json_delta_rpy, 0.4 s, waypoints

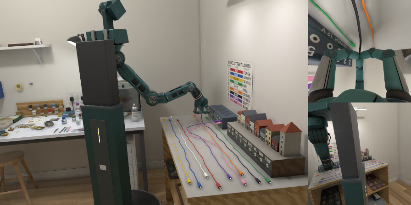R 429 -446 58, 58 11 -81, 23 93 29, 1, tips 0 -10 137, 9 5 137, -5 3 134. Base. Camera -1257 -938 572, 86 45 -24, 44 -89 -7

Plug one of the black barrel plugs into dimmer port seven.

{"arm": {"position": {"x": -44.9, "y": -23.2, "z": 8.7}, "rotation": {"roll": 0.3, "pitch": -1.1, "yaw": -25.2}, "grip": 0.00, "thumb": {"thumb_x": 0.0, "thumb_y": 11.0, "thumb_z": -8.0}, "index": {"index_x": -14.0, "index_y": -8.0, "index_z": -11.0}, "middle": {"middle_x": 10.1, "middle_y": -6.0, "middle_z": -8.0}}, "base": {"forward": 0.1, "left": 0.0, "turn_left": 0.0}}
